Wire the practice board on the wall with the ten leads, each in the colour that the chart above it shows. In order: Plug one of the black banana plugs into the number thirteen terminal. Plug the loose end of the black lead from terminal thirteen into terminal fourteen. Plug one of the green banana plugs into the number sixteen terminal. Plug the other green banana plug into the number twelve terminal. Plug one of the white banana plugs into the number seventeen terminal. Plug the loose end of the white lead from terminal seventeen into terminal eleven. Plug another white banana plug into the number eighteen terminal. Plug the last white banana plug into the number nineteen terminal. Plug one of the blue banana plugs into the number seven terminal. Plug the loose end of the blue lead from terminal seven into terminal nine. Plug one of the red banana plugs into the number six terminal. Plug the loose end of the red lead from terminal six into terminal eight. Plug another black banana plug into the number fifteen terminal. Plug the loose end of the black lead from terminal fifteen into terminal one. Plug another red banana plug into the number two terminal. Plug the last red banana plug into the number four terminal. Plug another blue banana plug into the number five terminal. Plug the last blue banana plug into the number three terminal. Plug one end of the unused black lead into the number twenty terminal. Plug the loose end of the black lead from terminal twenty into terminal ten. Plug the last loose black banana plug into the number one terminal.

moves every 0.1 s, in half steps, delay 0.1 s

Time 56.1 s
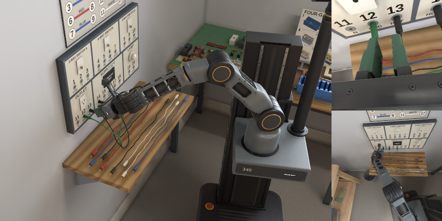C538 R435756575428556541551502586018e548695563

R574502582495536495500
R571504580495536497500
R573502578495536497500
R573502578496536499500
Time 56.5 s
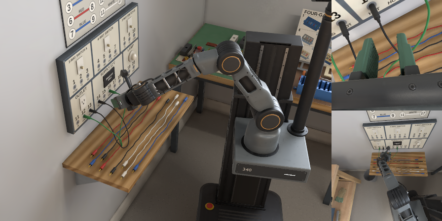C538 R452756591442559555571503571030e556688567

R573502578498536499500
R572502574498538501500
R573502571498538501500
R575500569498536501500
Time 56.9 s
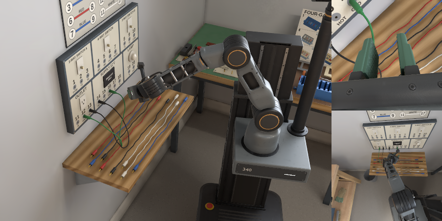C538 R468756608458561567587505549030e562684571

R574500567501536502500
R572500566501536504500
R569500564501536504500
R569498562502536501500
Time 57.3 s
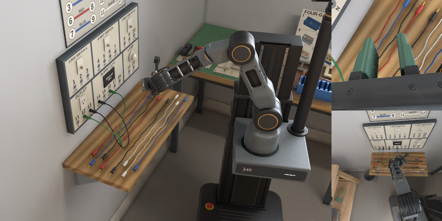C538 R484757622476561576597507524030e567682574

R568498560502536501500
R568500558503536503500
R567504556505536503500
R565512555504536501500
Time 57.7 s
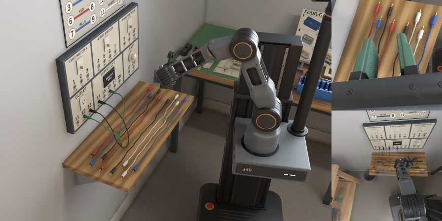C538 R499756636496559581600510498030e570681577

R560530552503534497500
R556548545502534493500
R541572530503530487500
R526592518502526485500
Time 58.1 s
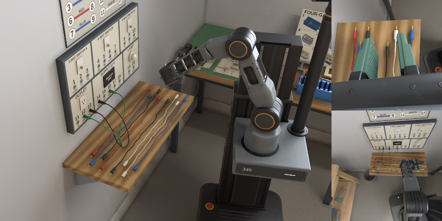C538 R513763647518557580596508472030e566683582

R512598507503518487500
R506594500502510491500
R501576498
R499556498
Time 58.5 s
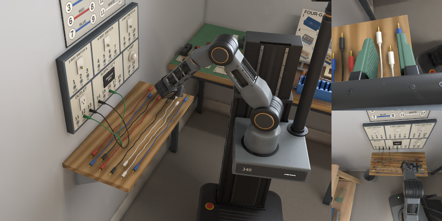C538 R516783649535553577591500459030e552695589

R500528500
R500508500
hold
hold
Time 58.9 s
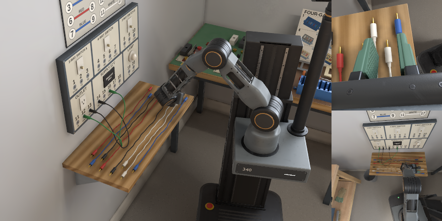C538 R516791649535553577591500458030e548699591

R496518499500500500489
R492536500
R492538502
R498530501
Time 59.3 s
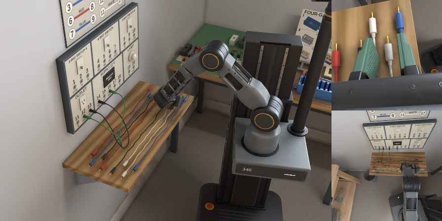C538 R515796649535553577591500458030e546702591

R500520500
R500514500
hold
hold
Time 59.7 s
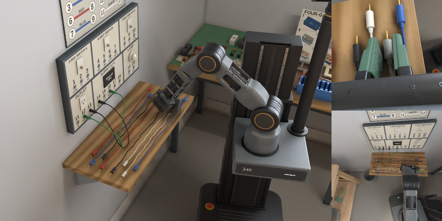C538 R515800650535553577591500458019e543705592

R500502500500500500481
hold
hold
hold
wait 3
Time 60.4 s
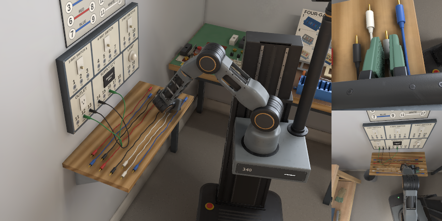C538 R515800649535553577591500458011e543705592

hold
R500476500
R499448498498498501500
R495436491498486501500
R490438484498474501500
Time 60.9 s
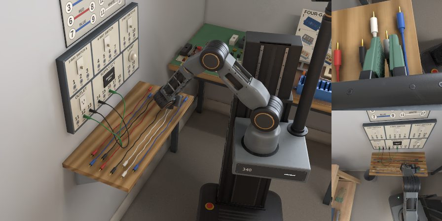C538 R515793649533554578592500460011e546701591

R485442481499468502500
R485444481499466502500
R484448479499466502500
R484448478499464502500
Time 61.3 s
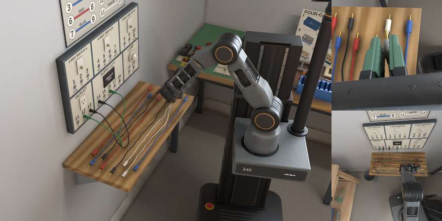C538 R512780645513555583599501484011e556690585

R481448476501464502500
R481448474501464504500
R476452473501464504500
R472454474503464503500
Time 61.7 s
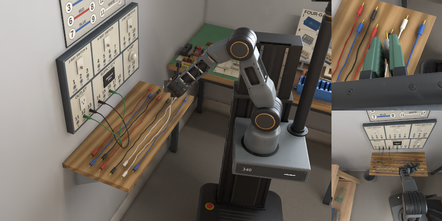C538 R507769640488554583599503512011e568682580

R466458474505466503500
R460462474504466501500
R453470473504464499500
R447478473503464497500
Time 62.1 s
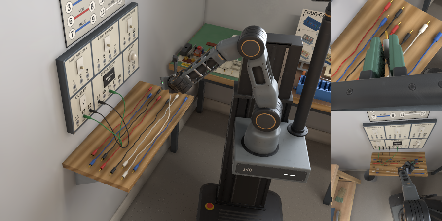C538 R499760634466552579593503537011e576678576

R441486474505464497500
R440492477505464495500
R438498479506466492500
R437502482506466492500
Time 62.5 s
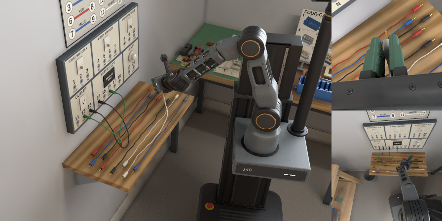C538 R487757628448551569579498561011e576678576

R437506482506466492500
R438506484508466490500
R434506487508466490500
R433508489508466492500
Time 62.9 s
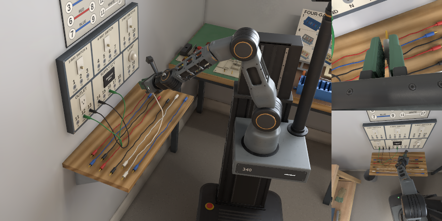C538 R472758625436551557561488579011e570681578

R432510495510470491500
R432512502509474494500
R438512506505484497500
R451510509
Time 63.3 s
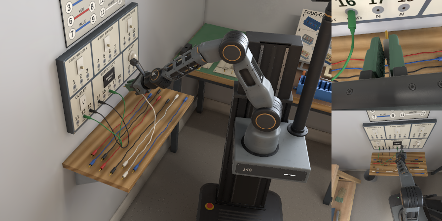C538 R457761624428552546542479588011e561686581

R472504503
hold
R500498500
R501500502
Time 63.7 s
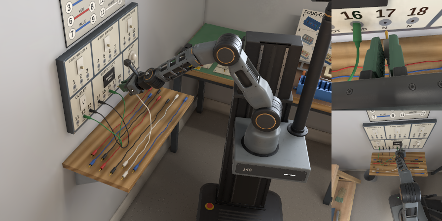C538 R452761625428552546541479589011e556689582

hold
R497500503
R491500505500498500500
R485502506
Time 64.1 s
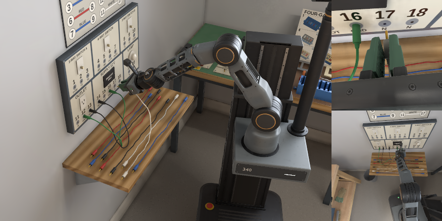C538 R452762625428552546541479589011e556690582

R487500506
R489500505
R487498506
R487498506
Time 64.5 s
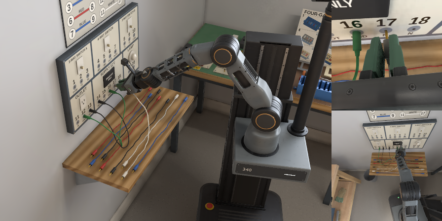C538 R449762627428552545540479589011e554691583

hold
hold
R489500505
R482502509501500502500
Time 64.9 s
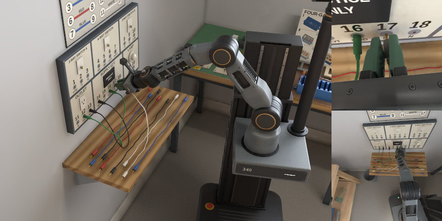C538 R448762627428552545540479589011e553692583

R480502510
R480502510503500503500
R476502511
R478504510
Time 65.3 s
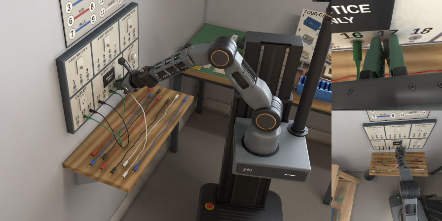C538 R446762628427551546541479589011e551693584

R478504510
R476504511
R476504511501498504500
R480502510
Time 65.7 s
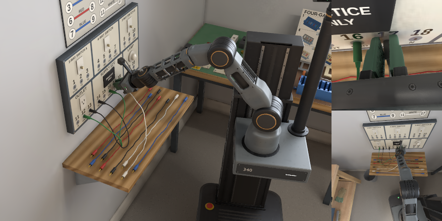C538 R445762628428552546541479589011e551694584

R487502506501500502500
R494500502500500500500
R500500500
R504500499
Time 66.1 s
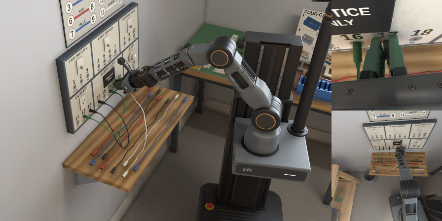C538 R445762628427552545540479589011e551694584

R504500499500500500500
hold
hold
R504500499499500498510
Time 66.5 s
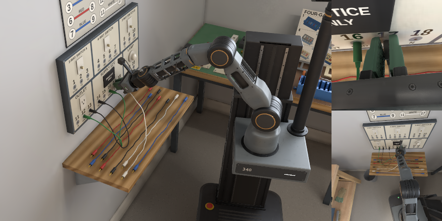C538 R445762628427552545540479589011e552693584

R504500499499500498507
hold
hold
hold
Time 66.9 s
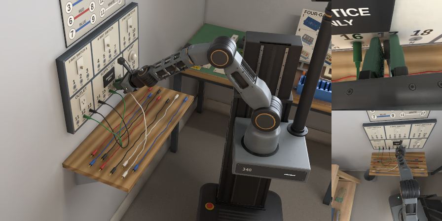C538 R446762628428553545540479589017e552693584

R502500499
R504498499
R522484490
R541472476500498500506
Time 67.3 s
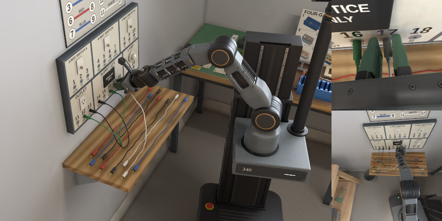C538 R447761628428553545540479589018e552693584

R545472453499488496500
R533480431496476493514
R518490421495470491500
R509498419495466491500
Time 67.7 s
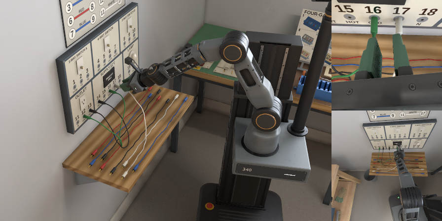C538 R455756616425556535528479594024e562685580

R501502419496466493500
R499504419494466493500
R499504419495466495500
R499502419497466495500
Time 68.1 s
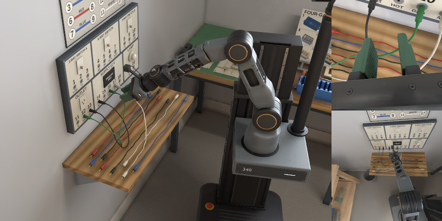C538 R455756600422560516506481598032e565683577

R501500419497466497500
R501502421495466497500
R502500423495466497500
R504500422496466499500
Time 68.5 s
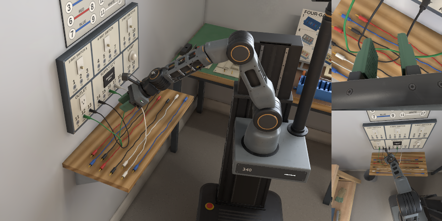C538 R455757581423563492477484596032e566682574

R506500422496466499500
R504500422496464499500
R504500424494464502500
R504500424495466503500
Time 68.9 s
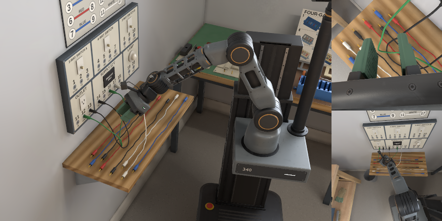C538 R456757565427563473455486588032e565683572

R506498424495466503500
R507500426495466503500
R507506426494466502500
R505514428492468502500
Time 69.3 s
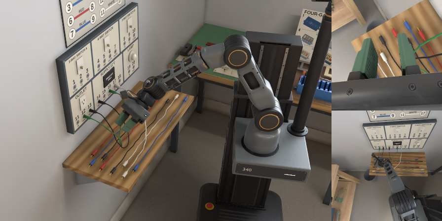C538 R457757547437560450432488572032e562684570

R507534434492468500500
R507552442491468496500
R507574459488468493500
R506588476486472493500
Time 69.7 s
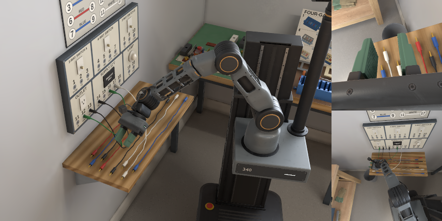C538 R459766533453557433416493554032e554689568

R504594491488480495500
R503590497493488498500
R502574499
R501552502
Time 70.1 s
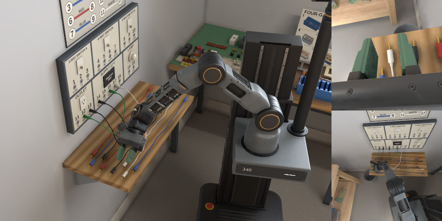C538 R459786530464553423409500542032e541702569

R501528502500500500500
hold
hold
hold
R504518499500500500487
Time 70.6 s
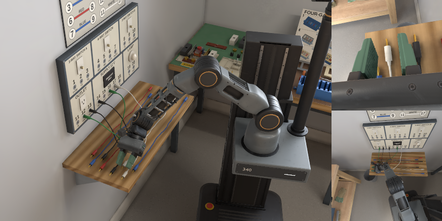C538 R459791531464553423409500542032e538706569

R507536496
R505538497
R502528499
R502522501
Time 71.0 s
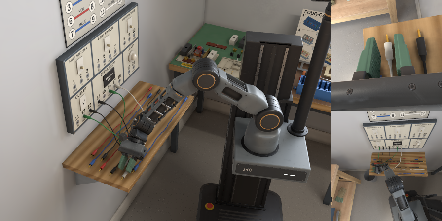C538 R460797530464553423409500542019e536709568

R500514500
R500508500
hold
hold
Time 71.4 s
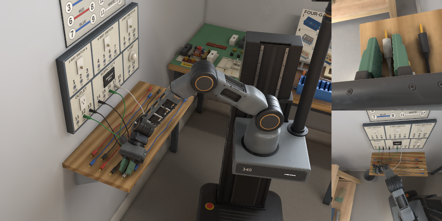C538 R460800530464553423409499542019e535711569

R500502500499500498481
hold
hold
hold
hold
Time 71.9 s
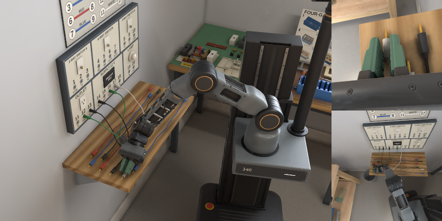C538 R460800530464553423409500542011e534711569

hold
hold
hold
R501476498
R502448499502500499500
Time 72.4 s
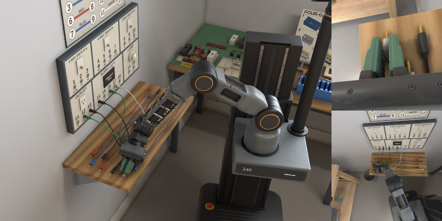C538 R460800530465553423409500542010e534711569

R499434502506510498500
R497438505509522495500
R497442505512530497500
R498444507512532497500
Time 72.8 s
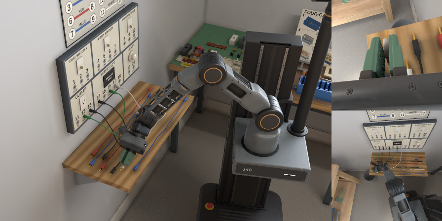C538 R460786531457557430414499552010e542701568

R498444509510534499500
R498444507510534499500
R496446509508536500500
R492446510507536502500
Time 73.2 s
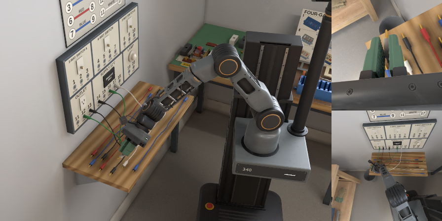C538 R460774533442562448431495572010e553691565

R489448513505536503500
R486450516503534503500
R479456520502534506500
R471462524502536506500
